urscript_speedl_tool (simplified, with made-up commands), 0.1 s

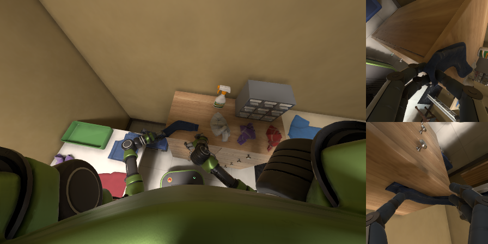R 63 776 265, -33 85 42, -75 3 -66, 80, tips 0 -49 146, 12 48 147, -12 48 147. L -151 842 315, 59 72 37, 60 -70 39, 6, tips 0 20 144, 12 -7 149, -12 2 146. Base. Camera 1015, 0 89 46, 100 0 0

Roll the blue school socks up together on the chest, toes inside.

right: speedl(in_tool([0.000, -0.004, 0.002, 0.00, 0.00, 0.00]), a=5)
right: rq_move(93)
right: set_thumb([0.000, 0.000, 0.000])
right: set_index([0.000, 0.000, 0.000])
right: set_middle([0.000, 0.000, 0.000])
left: speedl(in_tool([0.002, 0.017, -0.016, 0.00, 0.00, 0.00]), a=5)
left: rq_move(255)
left: set_thumb([0.000, 0.000, 0.000])
left: set_index([0.000, 0.000, 0.000])
left: set_middle([0.000, 0.000, 0.000])
set_base([0.000, 0.000, 0.00])
